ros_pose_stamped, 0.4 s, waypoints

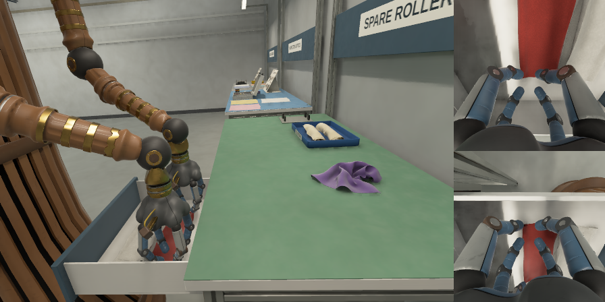R 442 -127 723, 0 -5 -100, -72 69 -4, 41, tips 0 -31 179, 30 0 179, 0 30 179, -30 0 179. L 438 107 721, 0 5 -100, -70 -72 -4, 42, tips 0 31 179, 30 0 179, 0 -30 179, -30 0 179. Base. Camera 660 -610 1186, -9 93 -34, 100 7 -7
right_pose: {position: {x: 0.4425, y: -0.1272, z: 0.7233}, orientation: {x: 0.391, y: -0.920, z: 0.024, w: 0.010}}
right_gripper: {position: 0.0413}
right_thumb: {thumb_x: 0.0000, thumb_y: -0.0308, thumb_z: 0.1790}
right_index: {index_x: 0.0300, index_y: -0.0002, index_z: 0.1786}
right_middle: {middle_x: -0.0004, middle_y: 0.0302, middle_z: 0.1790}
right_ring: {ring_x: -0.0304, ring_y: 0.0000, ring_z: 0.1793}
left_pose: {position: {x: 0.4379, y: 0.1071, z: 0.7210}, orientation: {x: -0.927, y: 0.375, z: 0.009, w: 0.024}}
left_gripper: {position: 0.0415}
left_thumb: {thumb_x: 0.0000, thumb_y: 0.0306, thumb_z: 0.1789}
left_index: {index_x: 0.0303, index_y: -0.0001, index_z: 0.1787}
left_middle: {middle_x: 0.0000, middle_y: -0.0305, middle_z: 0.1788}
left_ring: {ring_x: -0.0301, ring_y: 0.0000, ring_z: 0.1787}
base: {forward: 0.0000, left: 0.0000, turn_left: 0.000}

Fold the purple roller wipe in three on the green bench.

right_pose: {position: {x: 0.4430, y: -0.1281, z: 0.7535}, orientation: {x: 0.391, y: -0.920, z: 0.024, w: 0.010}}
right_gripper: {position: 0.0458}
right_thumb: {thumb_x: 0.0000, thumb_y: -0.0330, thumb_z: 0.1790}
right_index: {index_x: 0.0332, index_y: -0.0002, index_z: 0.1787}
right_middle: {middle_x: -0.0004, middle_y: 0.0317, middle_z: 0.1790}
right_ring: {ring_x: -0.0328, ring_y: 0.0000, ring_z: 0.1793}
left_pose: {position: {x: 0.4391, y: 0.1078, z: 0.7513}, orientation: {x: -0.927, y: 0.375, z: 0.010, w: 0.024}}
left_gripper: {position: 0.0459}
left_thumb: {thumb_x: 0.0000, thumb_y: 0.0328, thumb_z: 0.1789}
left_index: {index_x: 0.0319, index_y: -0.0001, index_z: 0.1787}
left_middle: {middle_x: 0.0000, middle_y: -0.0322, middle_z: 0.1788}
left_ring: {ring_x: -0.0319, ring_y: 0.0000, ring_z: 0.1787}
base: {forward: 0.0000, left: -0.0001, turn_left: 0.000}
